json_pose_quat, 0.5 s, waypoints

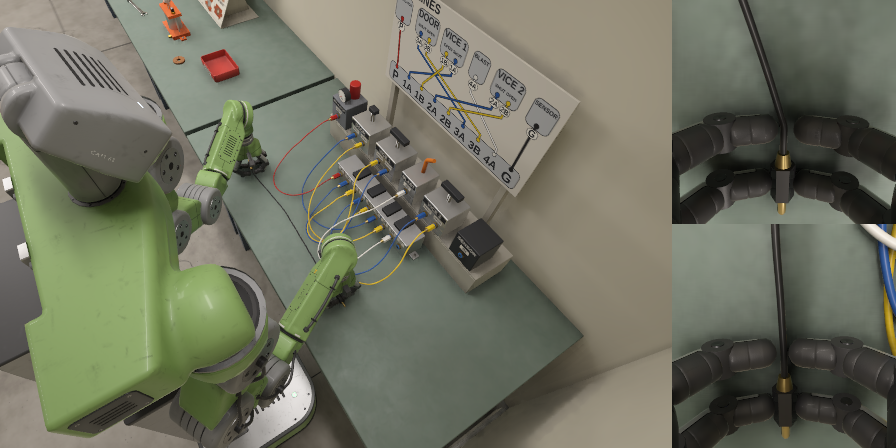R 361 -61 -3, 0 0 -100, 100 0 0, 6, tips 19 -11 131, 18 11 131, -18 14 131, -18 -14 131. L 354 480 -3, 0 1 -100, -98 21 0, 8, tips 18 13 130, 18 -11 130, -18 -15 131, -18 14 131. Base. Camera 115 -415 1049, 30 45 -84, 85 -53 2
{"right": {"position": [0.361, -0.061, -0.003], "rotation": [0.000, 0.707, 0.707, 0.002], "gripper": 0.006, "thumb": [0.019, -0.011, 0.131], "index": [0.018, 0.011, 0.131], "middle": [-0.018, 0.014, 0.131], "ring": [-0.018, -0.014, 0.131]}, "left": {"position": [0.354, 0.480, -0.003], "rotation": [0.004, -0.630, 0.776, 0.002], "gripper": 0.008, "thumb": [0.018, 0.013, 0.130], "index": [0.018, -0.011, 0.130], "middle": [-0.018, -0.015, 0.131], "ring": [-0.018, 0.014, 0.131]}, "base": [0.000, 0.000, 0.000]}

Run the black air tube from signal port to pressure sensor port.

{"right": {"position": [0.361, -0.061, -0.005], "gripper": 0.000, "thumb": [0.019, -0.010, 0.131], "index": [0.018, 0.006, 0.131], "ring": [-0.018, -0.015, 0.131]}, "left": {"position": [0.353, 0.479, -0.006], "rotation": [0.001, -0.630, 0.776, 0.001], "gripper": 0.000, "thumb": [0.018, 0.007, 0.130], "index": [0.018, -0.003, 0.130], "ring": [-0.018, 0.015, 0.131]}}
